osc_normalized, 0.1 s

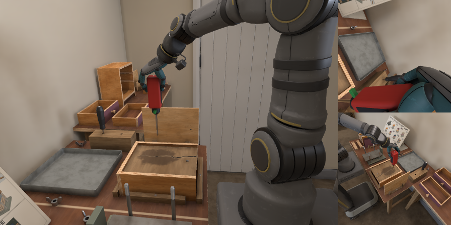R 379 -284 304, 3 -38 -92, 100 7 0, 36, tips 13 13 104, 18 61 105, 3 62 106. Base. Camera 220 380 479, 15 -92 -36, -99 -15 -4

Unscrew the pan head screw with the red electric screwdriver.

[-0.118, 0.078, -0.024, -0.001, 0.000, 0.007, 0.46, 0.000, 0.000, 0.000, 0.000, 0.000, 0.000, 0.000, 0.000, 0.000, 0.000, 0.000, 0.000]
